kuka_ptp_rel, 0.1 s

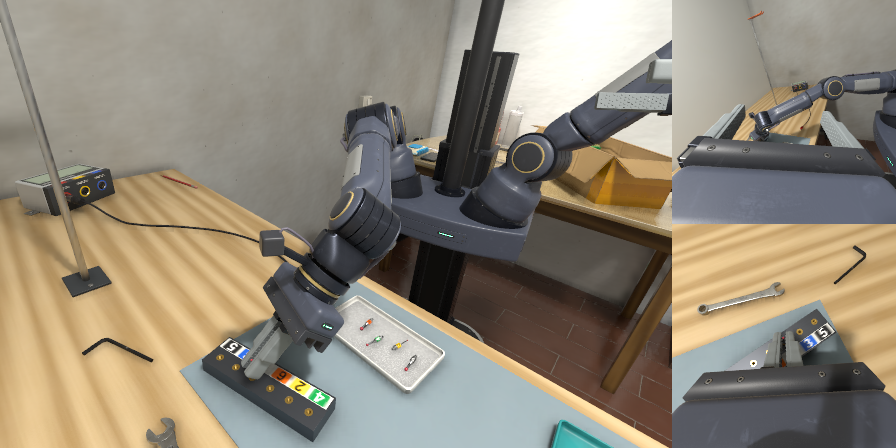R joints -22 88 1 20 123 -60 68, 776 -10 47, 57 -30 -76, -47 -88 0, 5. L joints 69 20 49 84 52 89 58, 456 280 389, 27 -96 -7, -92 -23 -32, 110. Torso joints 463. Camera 994 225 405, -77 -46 -45, -54 84 7

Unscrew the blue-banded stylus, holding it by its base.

R: PTP_REL {A1 0.03, A2 -0.22, A3 -0.02, A4 0.47, A5 -0.07, A6 0.26, A7 0.06}
R: GRIP(5.7)
